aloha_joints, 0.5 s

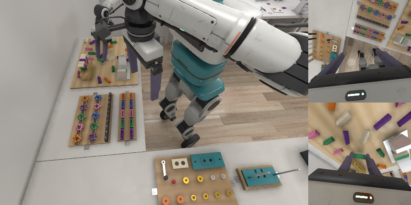R joints 64 86 -74 110 -96 61 3, 453 -410 908, 32 13 -94, -38 92 0, 49. L joints 127 30 -99 94 -58 98 -117, 423 123 1168, 0 0 -100, 0 -100 0, 128. Torso joints 386. Base. Camera 569 419 1532, -30 -47 -83, -86 52 2
[2.210, 0.526, -1.722, 1.634, -1.011, 1.713, -2.036, 1.00, 1.125, 1.493, -1.295, 1.920, -1.681, 1.068, 0.044, 0.39, 0.386, 0.000, 0.000, 0.000]

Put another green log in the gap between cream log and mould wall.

[2.210, 0.525, -1.722, 1.633, -1.011, 1.713, -2.036, 1.00, 1.297, 1.261, -1.217, 1.834, -1.626, 1.632, -0.060, 0.36, 0.386, 0.000, 0.000, 0.000]
